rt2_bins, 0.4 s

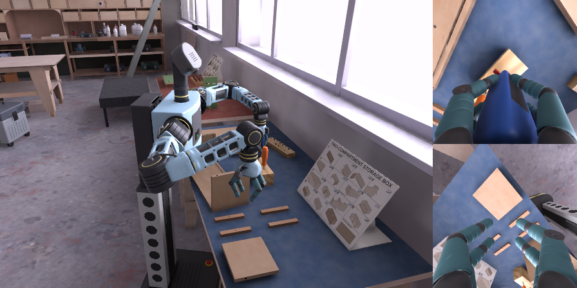R 363 -382 1121, 0 0 -100, -94 34 0, 36, tips 19 -26 130, 19 26 131, -19 25 131, -19 -26 131. L 398 220 1000, 0 -1 -100, 43 90 -1, 15, tips 20 15 128, 19 -16 130, -19 -17 130, -19 18 130. Base. Camera 386 -1287 1735, -13 89 -43, 99 14 -1

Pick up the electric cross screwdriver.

0 128 128 128 128 128 128 173 128 128 128 128 128 128 128 128 128 128 128 128 129 128 144 128 128 128 254 128 128 129 128 128 128 128 128 128 128 128 128 128 128 128
